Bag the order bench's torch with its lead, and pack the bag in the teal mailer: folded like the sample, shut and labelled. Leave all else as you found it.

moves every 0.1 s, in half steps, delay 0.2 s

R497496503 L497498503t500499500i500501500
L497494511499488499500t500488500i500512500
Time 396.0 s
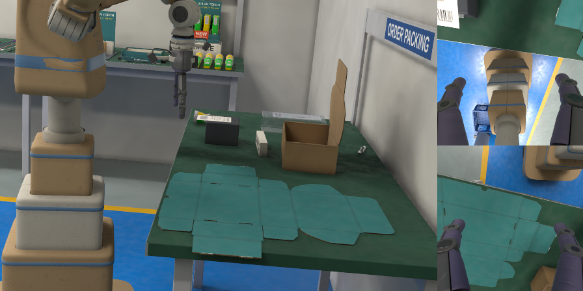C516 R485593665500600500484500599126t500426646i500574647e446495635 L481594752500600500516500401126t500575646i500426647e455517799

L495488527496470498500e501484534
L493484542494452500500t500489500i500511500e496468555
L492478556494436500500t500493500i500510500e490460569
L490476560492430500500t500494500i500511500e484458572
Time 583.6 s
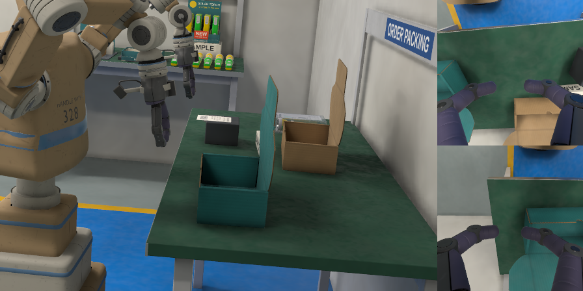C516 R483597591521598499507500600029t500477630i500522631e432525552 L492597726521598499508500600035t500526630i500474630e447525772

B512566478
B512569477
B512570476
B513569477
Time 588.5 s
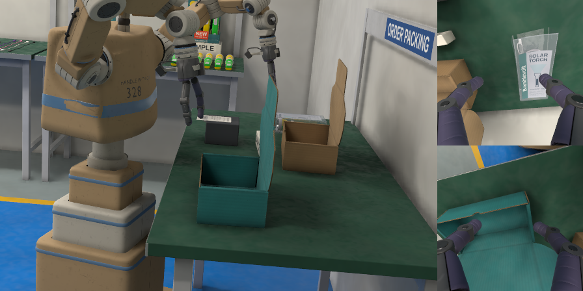C516 R496597664520598494528500596073t500451646i500541647e438525637 L562603836522597497510501599080t500550647i500453647e500537863

Rt500508500i500488500 L520500531t500495499i500498500
Rt500511500i500495500 L505496509
Rt500512500i500495500 L499496499501498499500
Rt500512500
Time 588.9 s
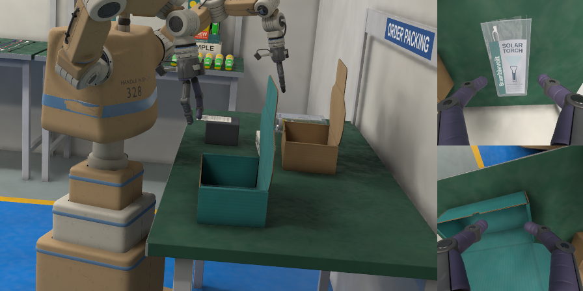C516 R496597664520598494528500596050t500461646i500527647e438525637 L570605849524597498504501600073t500548646i500457647e502539863

Rt500501499i500496499
Rt500503499i500491498
Rt500502500i500498500
Rt500507499i500495499 L497494497
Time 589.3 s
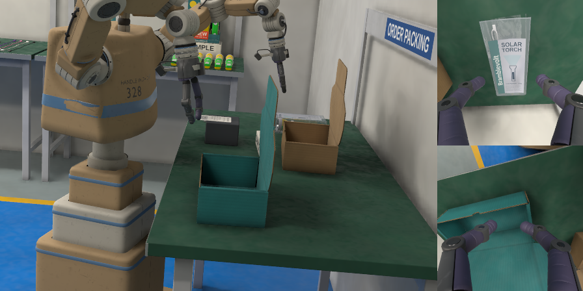C516 R496597664520598494528500596033t500473646i500522647e438525637 L570605849524597499504500600074t500546646i500455647e502539863

Rt500504501i500504501
hold
hold
hold
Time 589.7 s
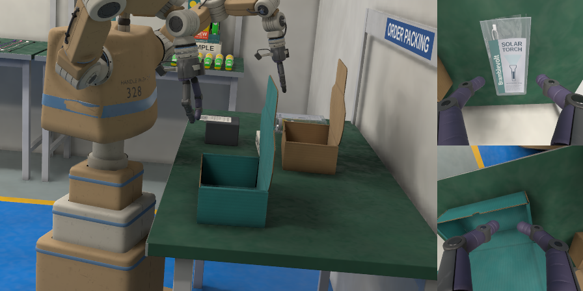C516 R496597664520598494528500596024t500477645i500518646e438525637 L571605849524597499504500600074t500546646i500455647e502539863

L507514499500500497500
L516532499500500494500
L523550498500500494500
L528558498500500492500
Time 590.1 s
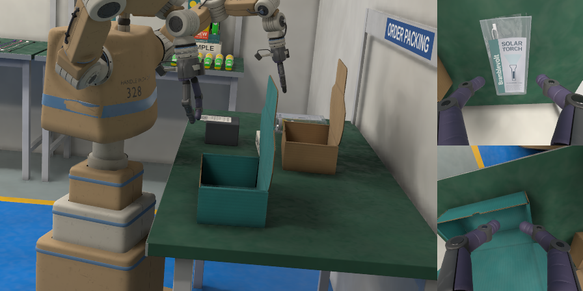C516 R496597664520598494528500596028t500477646i500521646e438525637 L571606849525597499504500600074t500546646i500455647e502540863

L530560497499500490500e519546509
L526558498499500490500e518550511
L516554499500498492500e511544512
L507546499499500493500e508540512
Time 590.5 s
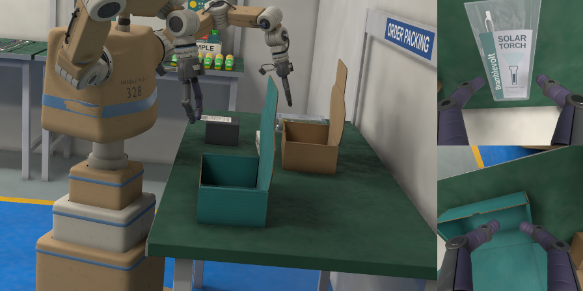C516 R496597664520598494528500596028t500477646i500521646e438525637 L578619848530596499504500600074t500546646i500455647e506547865

L501540499e504538513
L497538500499500496500e502534511
L497538500500500494500
L499538499500500494500
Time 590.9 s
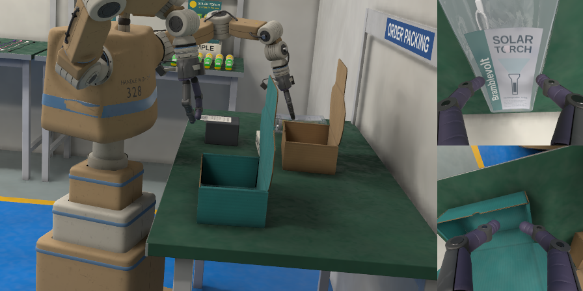C516 R496597664520598494528500596028t500477646i500521646e438525637 L581630848534594499503500600074t500546646i500455647e507556868

L499530499
L497524500500500497500
L497512500
hold
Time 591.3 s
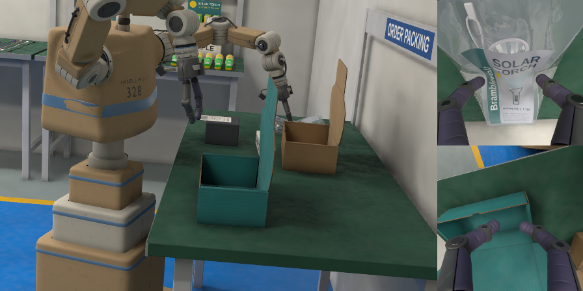C516 R496597664520598494528500596028t500477646i500521646e438525637 L581638848536593499503500600074t500546646i500455647e507561870

Lt500500501
hold
Li500499500
hold
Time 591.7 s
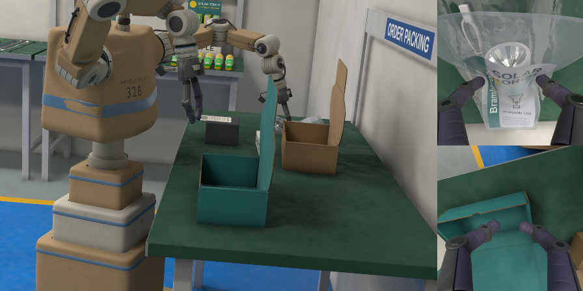C516 R496597664520598494528500596028t500477646i500521646e438525637 L581640848537593499503500600074t500546646i500455647e507562870

hold
Lt500496499i500505500
hold
Lt500496500
Lt500495500i500505500
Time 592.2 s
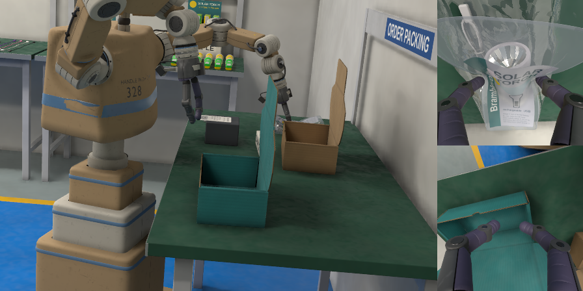C516 R496597664520598494528500596028t500477646i500521646e438525637 L581640848537593499503500600074t500545646i500455647e507562870

Lt500495500i500505500
Lt500495500i500505500
Lt500495500i500505500
Lt500495500i500505500
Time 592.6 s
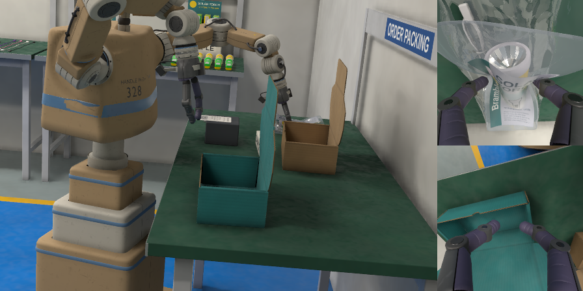C516 R496597664520598494528500596028t500477646i500521646e438525637 L581640848537593499503500600062t500539646i500461647e507562870

Lt500495500i500505500
Lt500495500i500505500
Lt500495500i500505500
Lt500495500i500505500
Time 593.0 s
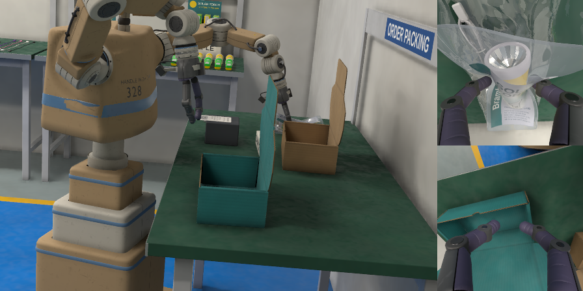C516 R496597664520598494528500596028t500477646i500521646e438525637 L581640848537593499503500600051t500534646i500466647e507562870

Lt500495500i500500499
Lt500495500i500499500
Lt500494500
Lt500494500
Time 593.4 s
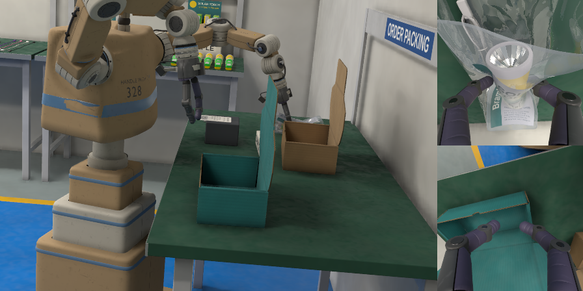C516 R496597664520598494528500596028t500477646i500521646e438525637 L581640848537593499503500600046t500531646i500467647e507562870

Lt500494500
Lt500493499i500501499
Lt500493499
Lt500493499i500501500
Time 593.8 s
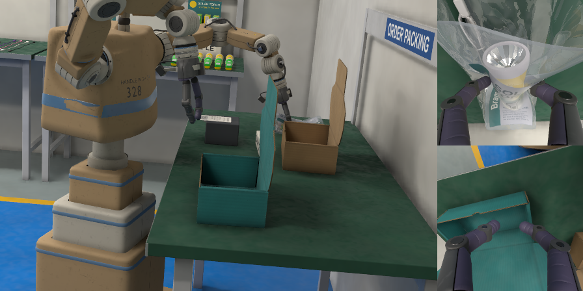C516 R496597664520598494528500596028t500477646i500521646e438525637 L581640848537593499503500600045t500526647i500464647e507562871

Lt500493499i500501500
Lt500493499i500501500
Lt500494500
Lt500494500
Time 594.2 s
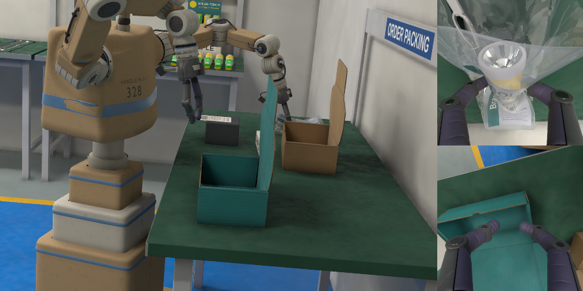C516 R496597664520598494528500596028t500477646i500521646e438525637 L581640849537593499503500600041t500521646i500462647e507562871

Lt500494500
Lt500493499i500501500
Lt500493499i500501500
Lt500493499i500501500
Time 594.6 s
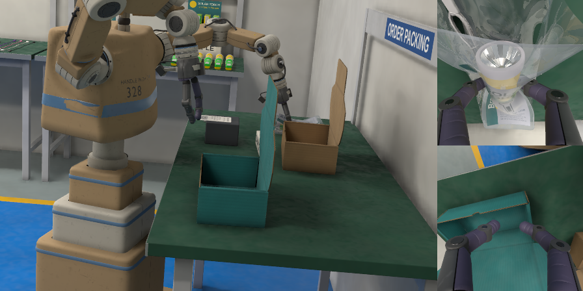C516 R496597664520598494528500596028t500477646i500521646e438525637 L581640848537593499503500600037t500516647i500462647e507562871

Lt500495498i500505499
Lt500488494i500519497
Lt500480489i500533492
Lt500477487i500539489
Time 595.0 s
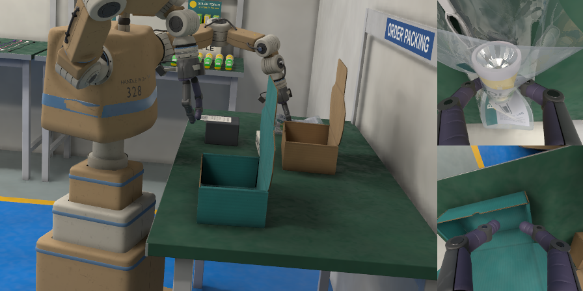C516 R496597664520598494528500596028t500477646i500521646e438525637 L581640849537593499503500600036t500512647i500459647e507562871

hold
hold
Lt500479489
hold
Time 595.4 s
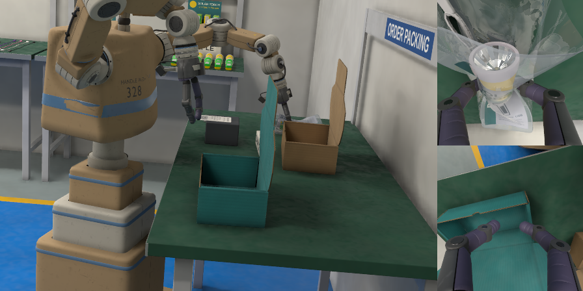C516 R496597664520598494528500596028t500477646i500521646e438525637 L581640849537593499503500600033t500510645i500459646e507562870

hold
Li500537490
hold
hold
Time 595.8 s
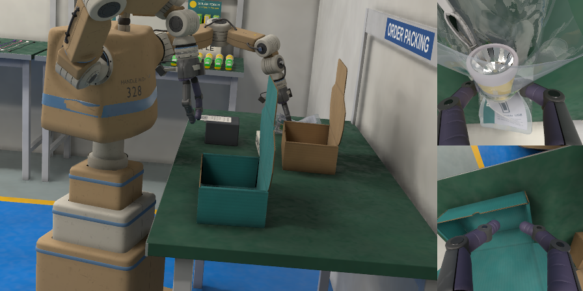C516 R496597664520598494528500596028t500477646i500521646e438525637 L581640849537593499503500600032t500510645i500460646e507562871

hold
hold
hold
hold
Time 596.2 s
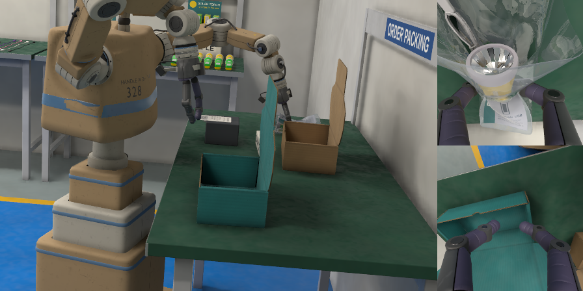C516 R496597664520598494528500596028t500477646i500521646e438525637 L581640848537593499503500600031t500509645i500461646e507562870

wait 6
L499490499500500506500
L499482499501500513500
L500476497501500518500
L501472499501500521500
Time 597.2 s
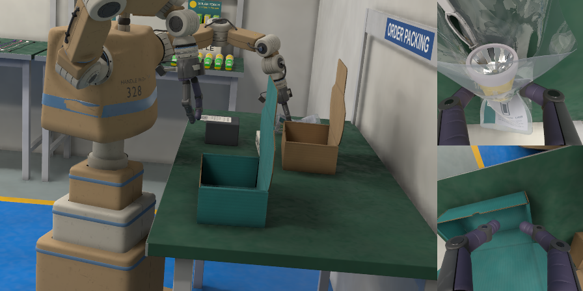C516 R496597664520598494528500596028t500477646i500521646e438525637 L581640849535593499503500600031t500509645i500461646e507562870

L501470499500500524500
L500472500502500526500
L499476499503498521500
L500480497502498514500
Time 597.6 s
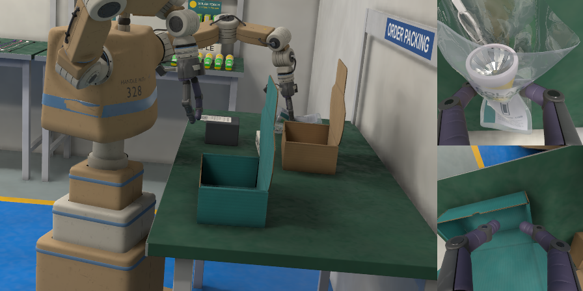C516 R496597664520598494528500596028t500477646i500521646e438525637 L581635849520598499503501600031t500509645i500461646e515557859

L499486499
hold
L496494498500500500500
L496496498
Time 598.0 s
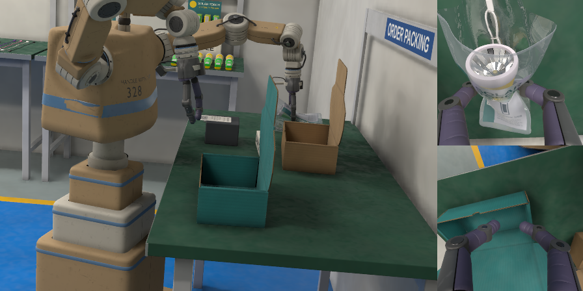C516 R496597664520598494528500596028t500477646i500521646e438525637 L582632848509600500503500600031t500509645i500461646e521556846

hold
hold
hold
hold
